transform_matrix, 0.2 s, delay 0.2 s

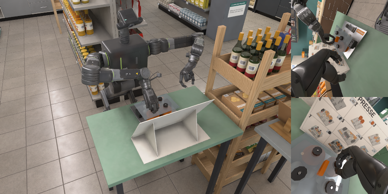R 446 -16 96, 0 0 -100, 100 -2 0, 21, tips 14 29 124, 24 66 125, 6 66 125, -10 40 64, -21 39 58. L 418 258 172, 48 4 -88, 6 99 9, 45, tips 15 -17 124, 24 -76 125, 6 -77 125, -10 -40 66, -21 -39 59. Base. Camera 1319 -508 992, -70 35 -63, 46 89 -1
right matrix: 0.016 1.000 -0.005 0.446 1.000 -0.016 -0.002 -0.016 -0.002 -0.005 -1.000 0.096; gripper: 0.021; thumb: 0.014 0.029 0.124; index: 0.024 0.066 0.125; middle: 0.006 0.066 0.125; ring: -0.010 0.040 0.064; little: -0.021 0.039 0.058
left matrix: -0.874 0.065 0.481 0.418 0.098 0.994 0.044 0.258 -0.475 0.085 -0.876 0.172; gripper: 0.045; thumb: 0.015 -0.017 0.124; index: 0.024 -0.076 0.125; middle: 0.006 -0.077 0.125; ring: -0.010 -0.040 0.066; little: -0.021 -0.039 0.059
base: 0.000 0.000 0.000

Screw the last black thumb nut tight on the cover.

right matrix: 0.468 0.883 -0.005 0.447 0.884 -0.468 0.001 -0.015 -0.001 -0.005 -1.000 0.097; gripper: 0.005; thumb: 0.020 0.056 0.114; index: 0.022 0.051 0.121; middle: 0.006 0.053 0.119; ring: -0.009 0.040 0.060; little: -0.020 0.040 0.054
left matrix: -0.874 0.065 0.481 0.418 0.098 0.994 0.044 0.258 -0.476 0.086 -0.875 0.172; ring: -0.010 -0.040 0.065
